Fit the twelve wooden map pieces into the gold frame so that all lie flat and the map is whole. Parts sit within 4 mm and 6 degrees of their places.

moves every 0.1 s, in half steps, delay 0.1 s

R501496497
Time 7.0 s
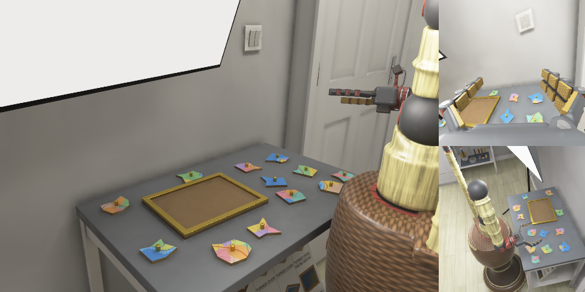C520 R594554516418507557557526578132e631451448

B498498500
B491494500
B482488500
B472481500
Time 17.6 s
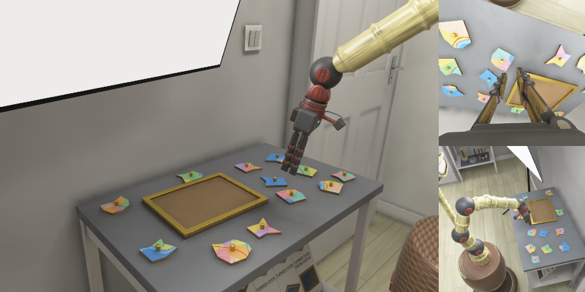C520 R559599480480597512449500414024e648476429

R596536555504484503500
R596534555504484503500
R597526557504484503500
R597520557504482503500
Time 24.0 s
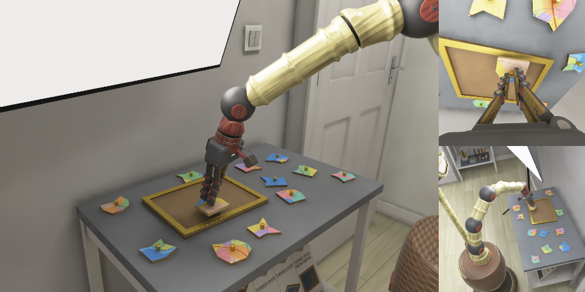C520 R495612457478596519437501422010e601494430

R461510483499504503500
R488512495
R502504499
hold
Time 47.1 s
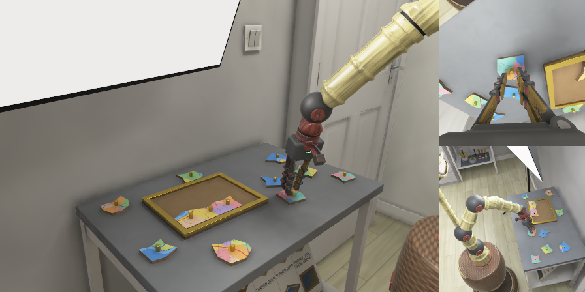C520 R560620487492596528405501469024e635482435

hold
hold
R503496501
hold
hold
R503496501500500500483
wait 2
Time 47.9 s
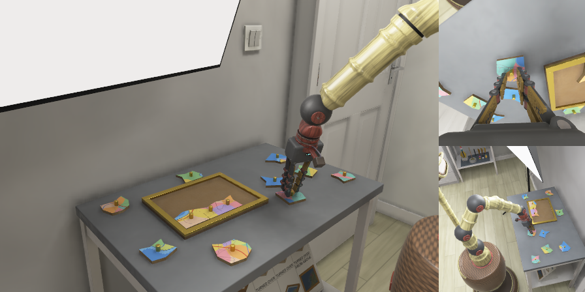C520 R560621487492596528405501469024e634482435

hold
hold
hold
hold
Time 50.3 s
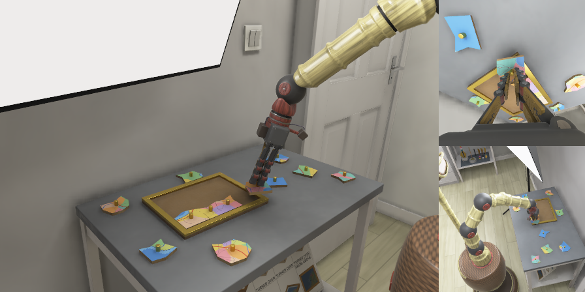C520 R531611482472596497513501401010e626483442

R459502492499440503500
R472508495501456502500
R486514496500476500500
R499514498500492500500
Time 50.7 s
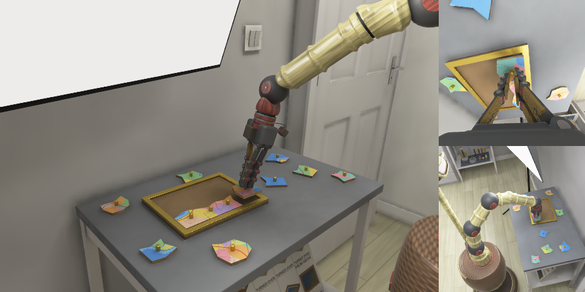C520 R523612481475596487548500412010e617488447

R503506501
R503498501501500502500
hold
hold
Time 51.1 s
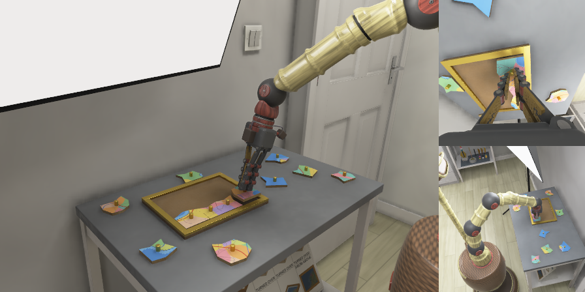C520 R523614480475596486550501413010e616489448

hold
R503502501
R502506499
R502508499498500501500
R502508499
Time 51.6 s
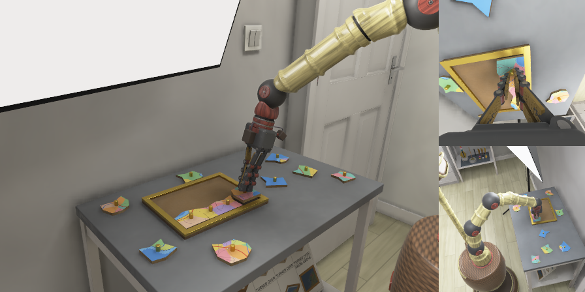C520 R523615480475596486550500413010e615489448

R503508501
R503508501
R502506499
R502506499
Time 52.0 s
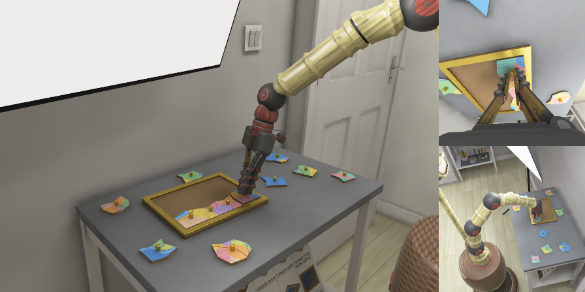C520 R522618480475596486549500413010e614491449

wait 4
R502500499500500500514
hold
hold
hold
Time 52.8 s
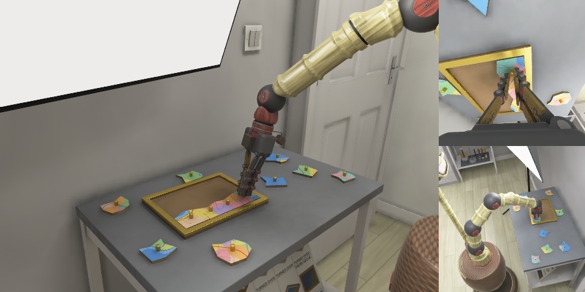C520 R522618480475596486549500413010e614491449

hold
hold
hold
hold
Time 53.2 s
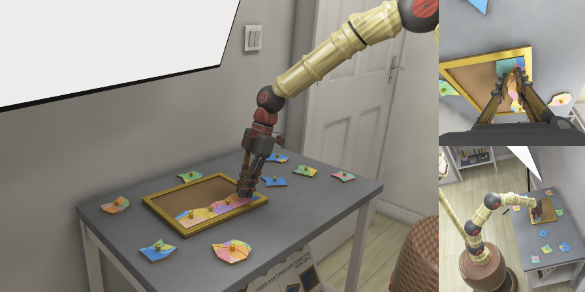C520 R522619480475596486549500413023e613491449

R505486502
R504466500
R506454506500502500500
R511456517500510500500
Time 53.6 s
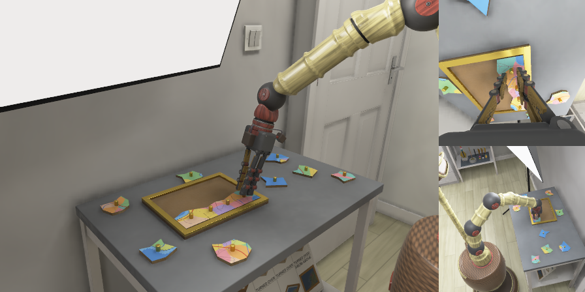C520 R522615480475596486549500413024e615490448

R523470542500526500500
R541484576499548503500
R556496604499566503500
R563506616499574503500
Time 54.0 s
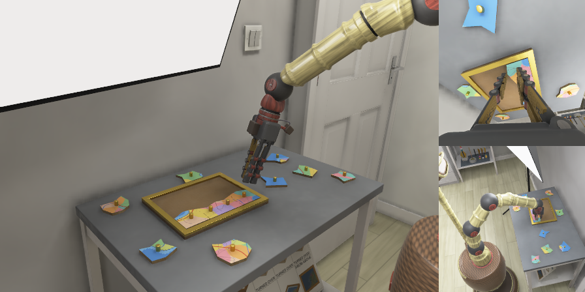C520 R528611490471595492528500404024e620487448

R561510617501576502500
R560514615501576502500
R560510615503576501500
R561506617503578501500
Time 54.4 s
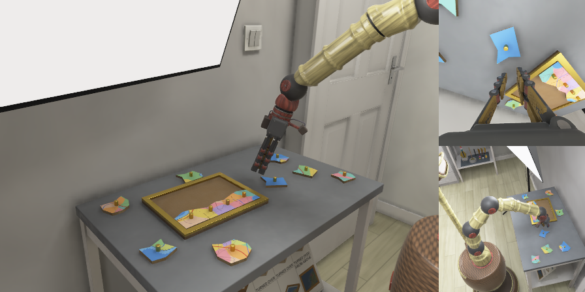C520 R541614516470595509471499404024e625487454

R561500617503578501500
R561498617503578501500
R559496618503576501500
R558498616503576501500
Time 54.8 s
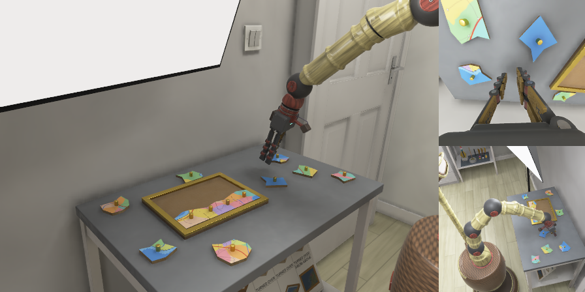C520 R551614537477595522431500428024e626488459

R553498610504572500500
R547498595504564498500
R537498573504550498500
R527498549502534499500
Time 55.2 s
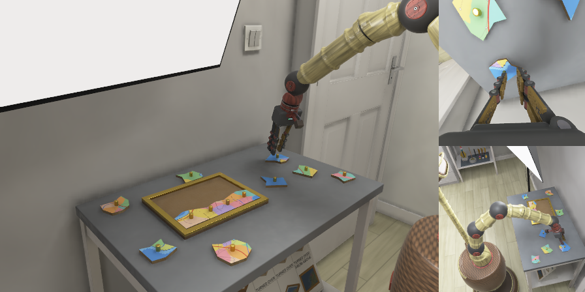C520 R561614558489594531406500467024e624492467

R516500525502520499500
R506498511
hold
hold
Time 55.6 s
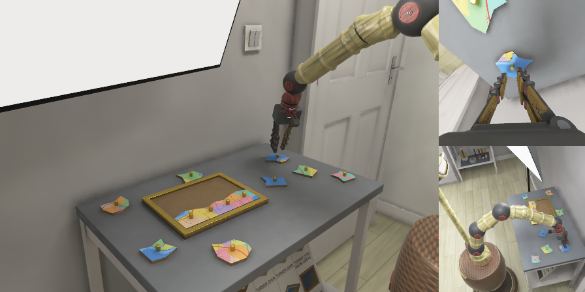C520 R563615563494594533402501479024e623494471

hold
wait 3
R500496496
hold
hold
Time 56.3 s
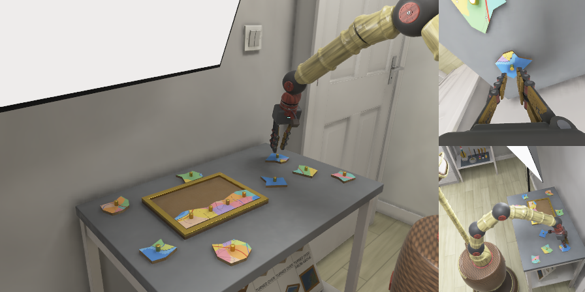C520 R563615563494594533402501478024e623494470

hold
R500506500
R500516500
R500524500
R500522500
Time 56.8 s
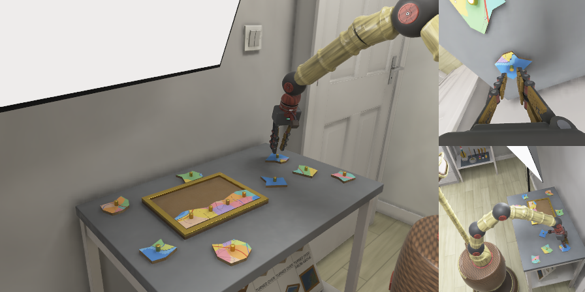C520 R563616563494594533402501478024e622495471

R502516499
R502508499
R502502499
hold
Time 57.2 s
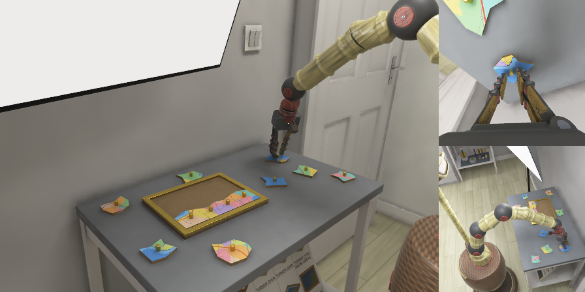C520 R563620563494594533402501478024e621496473

hold
R501496497
hold
R501496497500500500482
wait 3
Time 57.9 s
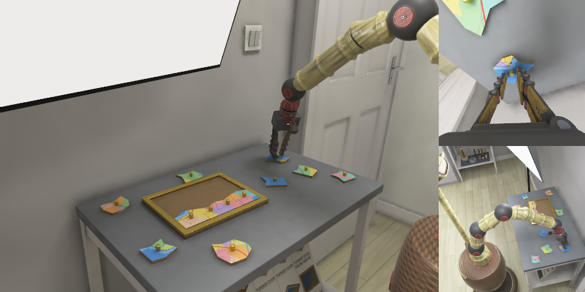C520 R563621563494594533402501478023e621497473

hold
hold
hold
hold
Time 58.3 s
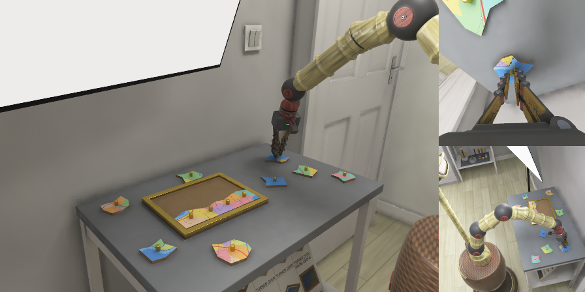C520 R563621563494594533402501478010e621497473

hold
hold
R502488499
R502472499
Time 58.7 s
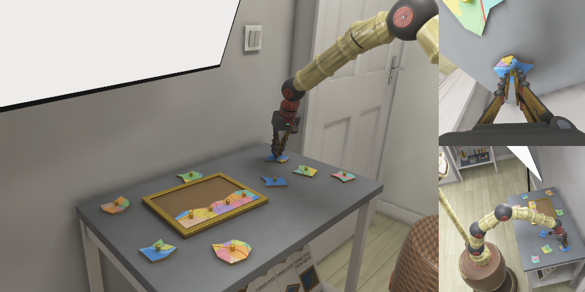C520 R563621563494594533402501478010e621497473

R493460490501498502500
R479460473500492500500
R460470451500486500500
R438480431500478500500
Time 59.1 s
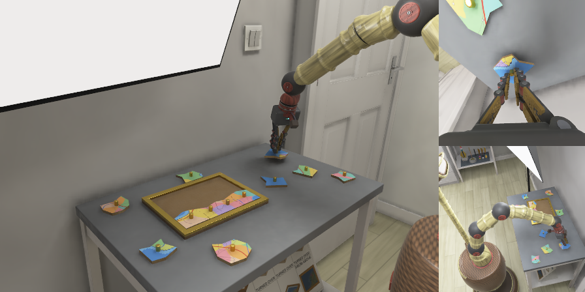C520 R559614559492594533404501474010e622493468

R426492417500474500500
R420496411500472500500
R420496411500472500500
R421496413498472501500
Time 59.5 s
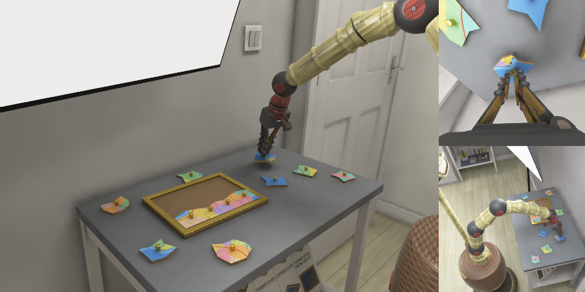C520 R545613544487594532409502459010e620492463

R422492415498470501500
R422488415498470501500
R424486414498472501500
R424486414498472501500
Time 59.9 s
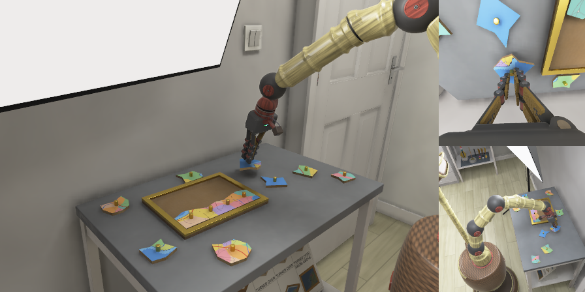C520 R528611525481594528420502440010e614491455

R423488417498472501500
R421492418498472501500
R421496418498472501500
R422496415499470503500
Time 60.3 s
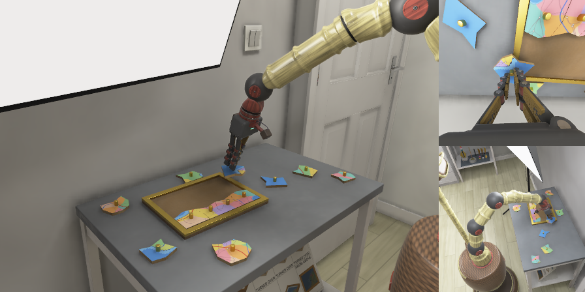C520 R514610510477594524432502427010e610492451

R422496415499470503500
R425496416499472503500
R423496417498472501500
R423496417498472501500
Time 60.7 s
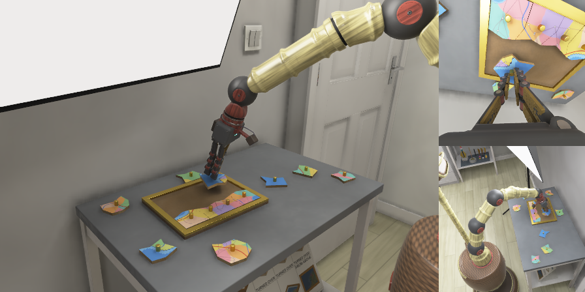C520 R496610491472594518449501414010e601495445

R421496418500472500500
R423498417501472502500
R427500419499472503500
R432502425498474501500
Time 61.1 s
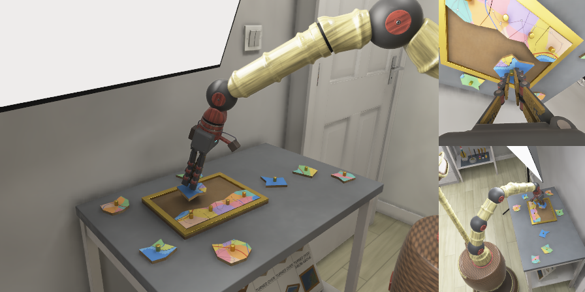C520 R481611476470594513465502406010e595499441

R449506444498480501500
R471514468499488503500
R492516489
hold
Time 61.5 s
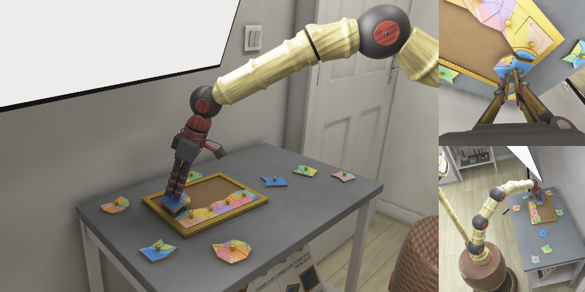C520 R472613466468594509476501403010e588504438

hold
hold
hold
hold
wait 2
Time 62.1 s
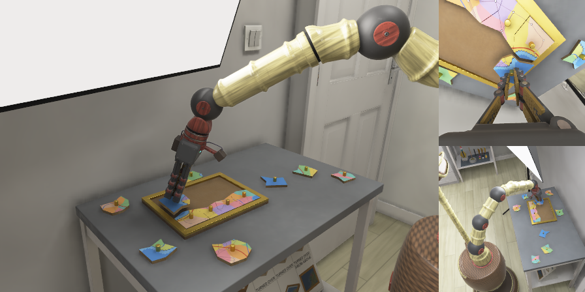C520 R472614466468594509476501403010e587504438

R505496502
hold
R504496503
hold
hold
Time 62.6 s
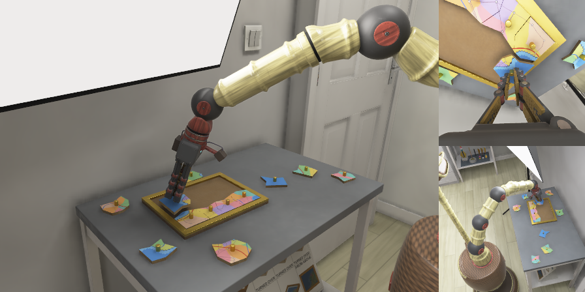C520 R472614466468594509476501403010e588504439

hold
R503500501
R502504499
R502510499
R502510499
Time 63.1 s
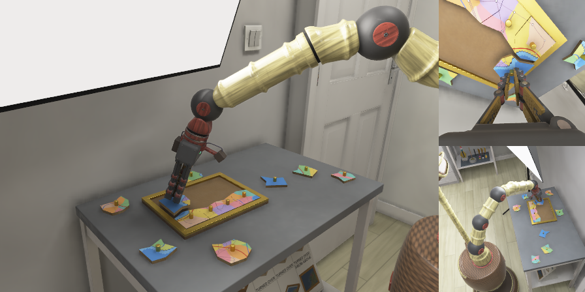C520 R472615466468594509476501403010e587505439

R504508500
R505504497
R504502495
R503502494
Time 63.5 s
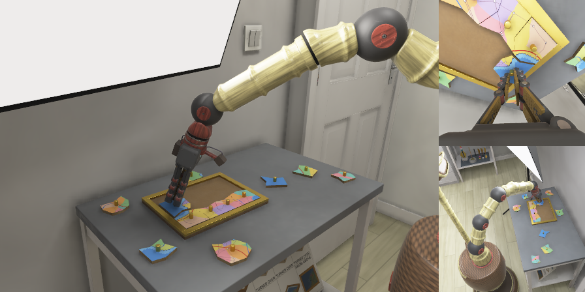C520 R472617466468594509476501403010e587505439

hold
hold
R504496500
hold
hold
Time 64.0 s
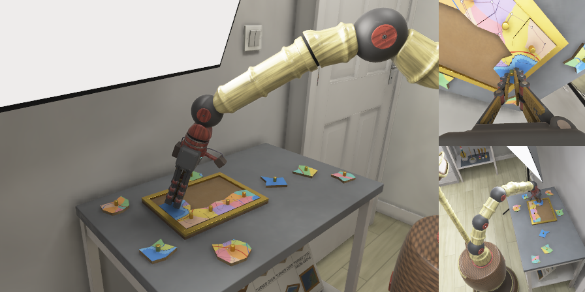C520 R472618465468594509476501403010e586505438

R503496501500498500514
hold
hold
hold
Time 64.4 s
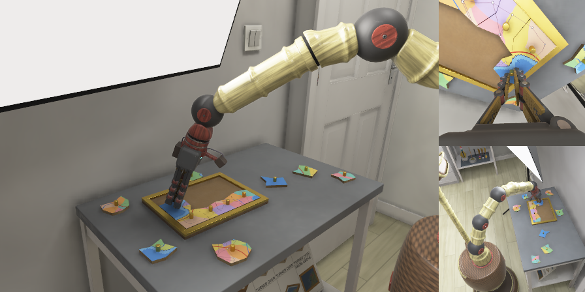C520 R472618465468594509477501403010e586505438

hold
hold
hold
hold
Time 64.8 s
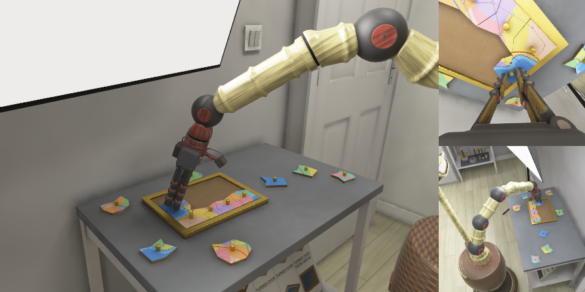C520 R472618465468594508477501403024e586505438

R503484501
R503466501
R508452493500506500500
R519456481500512500500
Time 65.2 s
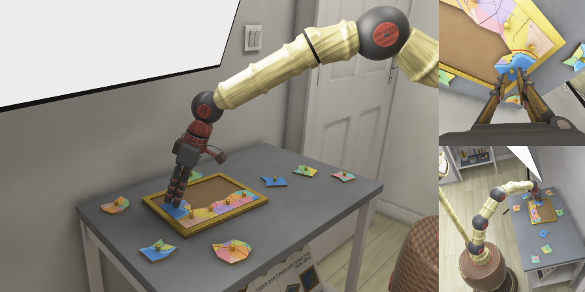C520 R472615465468594509477501403024e587505438

R534470461500522500500
R549484444500532500500
R557492433500540500500
R560496431499542498500
